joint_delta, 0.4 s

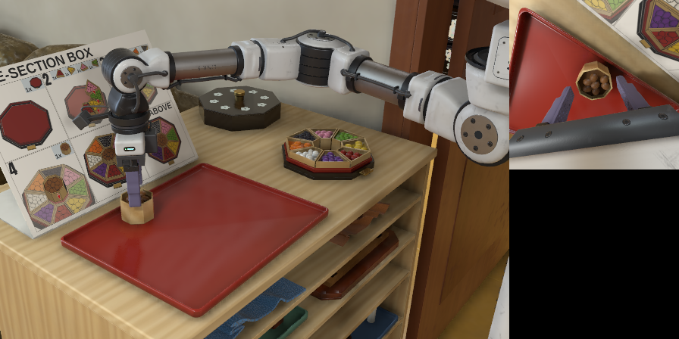R joints 8 93 -88 78 -87 93 21, 754 308 64, -1 0 -100, 76 -65 -1, 72. Torso joints 617. Base. Camera -80 922 630, 59 -66 -46, -74 -67 1

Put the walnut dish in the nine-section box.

R501491492501492491500500 B500500500
